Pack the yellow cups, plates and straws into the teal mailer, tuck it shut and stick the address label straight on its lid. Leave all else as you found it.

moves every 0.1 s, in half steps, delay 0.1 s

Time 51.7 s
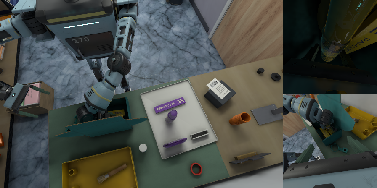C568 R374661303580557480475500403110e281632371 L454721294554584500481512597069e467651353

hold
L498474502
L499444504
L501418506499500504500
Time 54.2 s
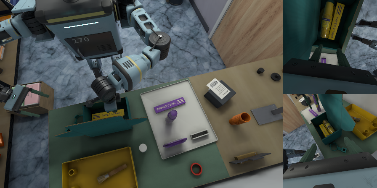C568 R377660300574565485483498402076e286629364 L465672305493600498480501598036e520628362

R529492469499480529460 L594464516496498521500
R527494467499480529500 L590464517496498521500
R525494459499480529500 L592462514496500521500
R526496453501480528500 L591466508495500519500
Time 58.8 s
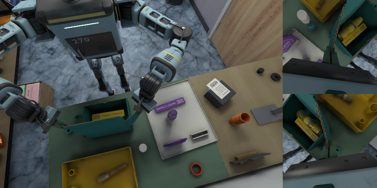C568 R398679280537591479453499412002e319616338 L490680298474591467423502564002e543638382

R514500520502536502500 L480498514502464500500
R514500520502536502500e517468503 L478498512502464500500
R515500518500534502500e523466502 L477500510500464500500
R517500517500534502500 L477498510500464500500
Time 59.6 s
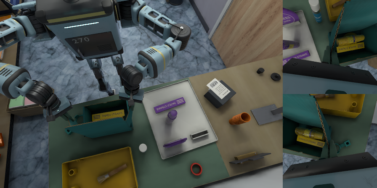C568 R406679287522591465414501449002e329605339 L480680303494591459401500515002e539635377

R522500510500534502500 L474498501500466498500
R522500510500534502500 L474498501500466500500
R522502510496532503500 L476502502498468498500
R519506513490528502500 L476504504491472497500
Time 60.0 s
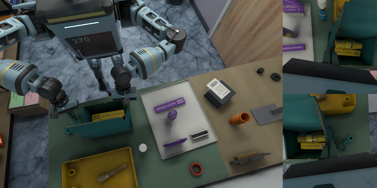C568 R410679289513591460404501473002e338602338 L475680303504591458401499488002e533634372

R513512518484522499500 L479510510485478497500
R508518521479516498500 L484516515479484496500
R504524522473510497500e513512492 L487524519473490495500
R502528522469506495500 L491526520468494493500e505516503
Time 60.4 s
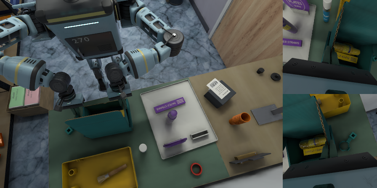C568 R413682293509583445401502486002e342601337 L471683305513583446403498475002e532637371

R498534523467500496500 L494532521468500491500
R496530521467496496500 L498528521468504489500
R495534519467494496500 L500532520470506489500
R497532515471494497500 L500530514472506491500
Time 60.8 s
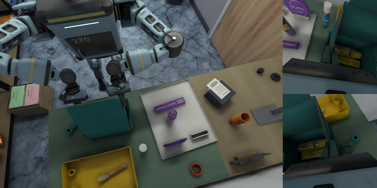C568 R411689298513567427401503485002e343607334 L471690310516567427403497476002e534643372

R498524511477496498500 L500524510479504494500
R499516508486496498500e513518492 L499516506487504494500
hold
R500504502
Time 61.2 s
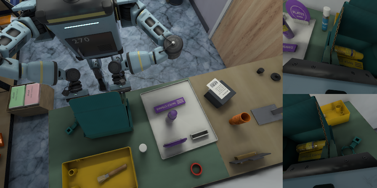C568 R411693299515557419401502483002e345612332 L471694311517557420403498478002e534647373

L498500500500502498500
hold
hold
R502502502500498502523
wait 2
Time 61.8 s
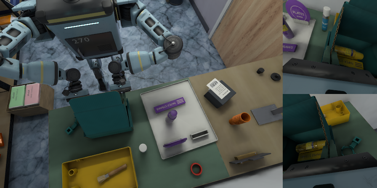C568 R411693299515557419401501483002e345612332 L471694312517557420403498478002e534647373

hold
hold
R500500500
R498500498500500500500
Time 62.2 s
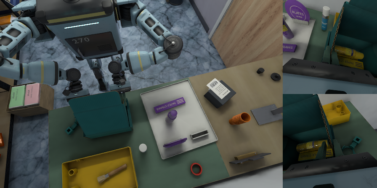C568 R411693299515558420402501482025e346612332 L470694312516558420402498479002e534647373

hold
R499498504
R494486525509500503500
R488472549517500505540
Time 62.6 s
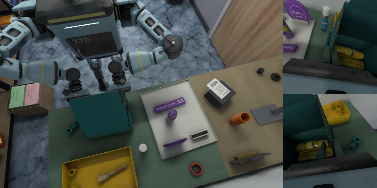C568 R411692301515559421402501483025e345611333 L471694311516558420402498479002e534647373

R484458560521494506540e468446526
R482452558522488508540
R482448536516478509540e431462532
R482450515510468508528e412480534
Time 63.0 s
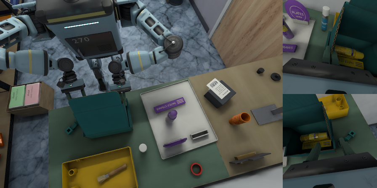C568 R408683312517570430403500476070e339602337 L471693312516558420402498479002e534647374

R482450501508464509500e411492536
R484448499506464509500e417494539
R486448498506466509500
R487450498506464509500
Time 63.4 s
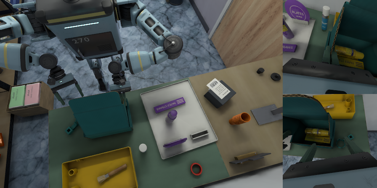C568 R404670313531575441414495449090e317598347 L471694312517558420402498479002e534647373

R493452495506464509500e453492535
R498454490505464507500e462502525
R503454485505464507500e476502516
R509458482506464509500
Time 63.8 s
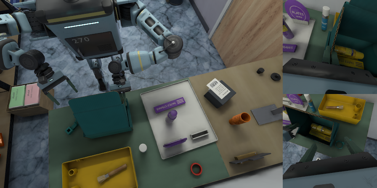C568 R403660311541579454431493428090e309597353 L471694312517558420402498479002e534647373

R514454477506464509500
R518458475506462509500
R520460474506462509500
R522458474506462509500
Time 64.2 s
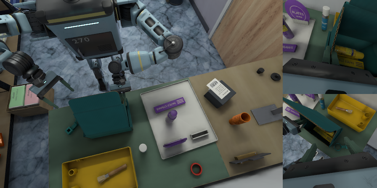C568 R406651307546582467451493413090e310597353 L471694312516558420402498479002e534647373

R524462475505464507500
R530466474505464507500
R542474474505462507500
R556482474505462507500
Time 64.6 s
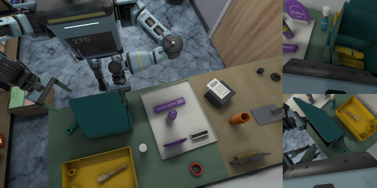C568 R413642300548586485480494402090e321600345 L470694312517558420402498479002e534647373

R572496473506464509500
R585504473505464507500e611512460
R587508475505466507500e618516467
R581506478503470506500e614516478
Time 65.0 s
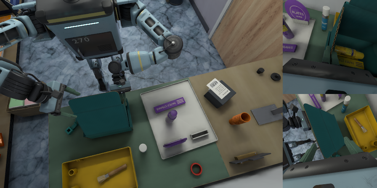C568 R430642294544590501507498400090e343602336 L470693312516558420402498479002e534647373

R562508483503476504500
R540502487502484502500
R519500493500492502500
hold
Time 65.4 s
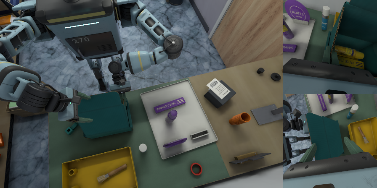C568 R440643291541591509520501402090e359606334 L471694312516558420402498479002e534647373

hold
hold
hold
hold
R498520511
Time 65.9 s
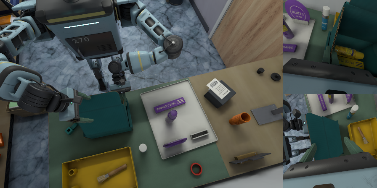C568 R440643291541591508520500402090e359605334 L471694312517558420402498479002e534647373

R494540523
R491552530
R493552530
R494560525
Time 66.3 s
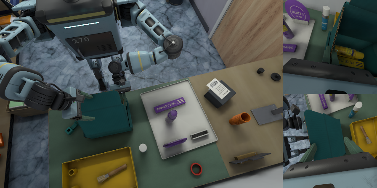C568 R439651296541591508520500402090e352608333 L471694312517558420402499479002e534647373

R495566517
R499570504
R501566494498500500483
R502560487496500499500
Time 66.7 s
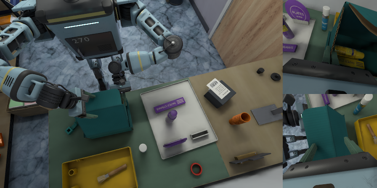C568 R438664299541591509520501402090e350613332 L471694312517558420402499478002e534647373

R503552485494500499474
R503544485494500499500e504512497
R504536487494500499500 L496498501498502502523
R503530491 L498496500
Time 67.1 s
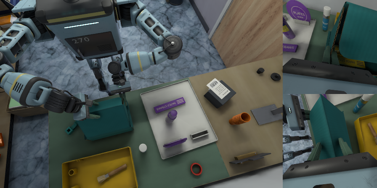C568 R439673296542590506520497402057e350616331 L471694312518558420403500477002e534647373

hold
hold
L499500504
L495500529509500503500
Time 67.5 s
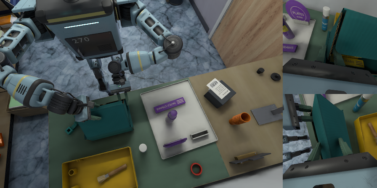C568 R439676296542591506520497402057e350617331 L471693312517557420402499478025e534647373

L492502556519502505515e507488505
L502502569525506504500
R500504498 L519502564525512502500
R499510504489500498500 L547504538517522503500
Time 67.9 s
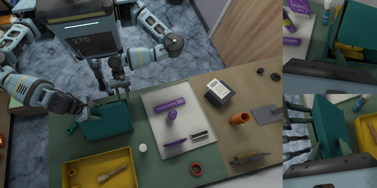C568 R439676296542591506520497402057e350617330 L470693323513568428402499481040e539644378

R496520513479500496500 L573506512509530505500
R495526519471502495500 L587506501500526514500e583482638
R494532521467500496500 L587502499496514525500
R494534523466500494500 L575498499493502532500
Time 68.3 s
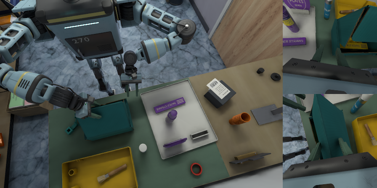C568 R438680299545589491518481404057e344613332 L486694327495571430400492499040e556641405

R494536521466500494500 L559498498494494534500
R493534517468500493500 L548496498494490534500
R495534515470498493500e507484505 L544494498493488532500
R497532515473498495500e501510496 L544496498495488529500
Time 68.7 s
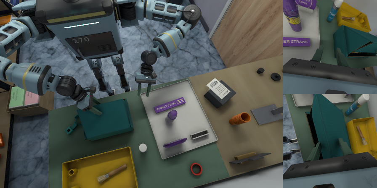C568 R437687304549582470517457411057e344607334 L498693327482565426405468495040e561642423

R498530513473500495500e492536489 L546496496495488531500
R499524508477500494500e490546488 L548496498494486534500
R501516506485500495504 L549494500494486534500
R499514506500500500500 L549498500494488534500
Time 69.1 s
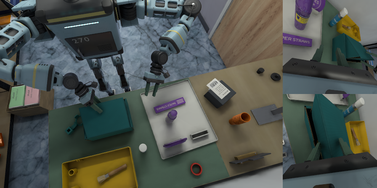C568 R437693307552573456516441421057e342615332 L509692326475556421417446488040e561641433

R497506509519500505511 L548498496494488534500
R497504509530502507500 L546500496494486534500
R498504511532502509508e513476506 L546502496496486533500
R497508515532500509500e506492501 L544502496496488535500
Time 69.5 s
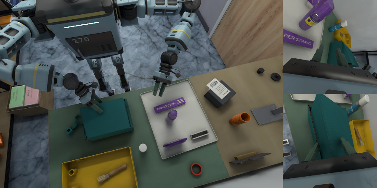C568 R436694309549580466517453413075e344611333 L519692326470545416434426484040e561641439

R495510517532500507505e504502497 L544502496496488535500
R497516517527500505500e504508497 L540506497498486533500
R497520517523500504500e503516495 L542506495498486533500
R498526514519500503500 L542510495498486535500
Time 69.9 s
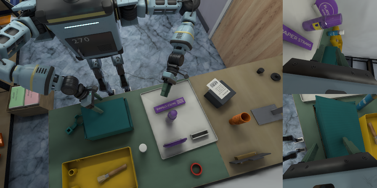C568 R436696312546587484518473406082e345612333 L528692325468535412457412480040e561641441

R500526510513500502500 L540506495496488533500
R499528506509500503500 L540510495498488533500
R499526504507500503500 L540510495498486535500
R500522502 L537510493498486533500
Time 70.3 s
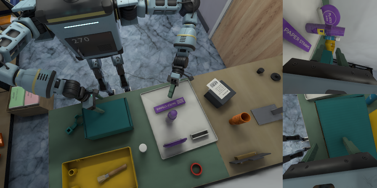C568 R435701314545589491519481404082e345616331 L536694324468526409479404480040e561641440

R500518502 L536510496499488531500
R500510502502500500500 L530508497498490525500
L522506498499494516500
L512504498500496510500
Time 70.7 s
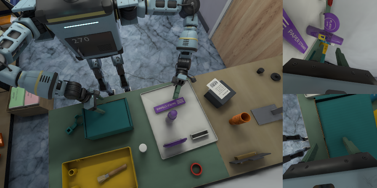C568 R435704314545589492519482403082e346618331 L544696323472517406505402481040e561643438

hold
hold
hold
hold
R500476502504504497500
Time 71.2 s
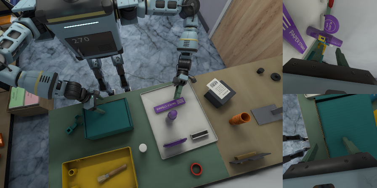C568 R435704314545589492519482403082e346618331 L545696323472516405508402481040e561643437

R502442502506508491500
R504414497505512485500e464466514
R502412500507514484500e464464516
R502428500506510489500
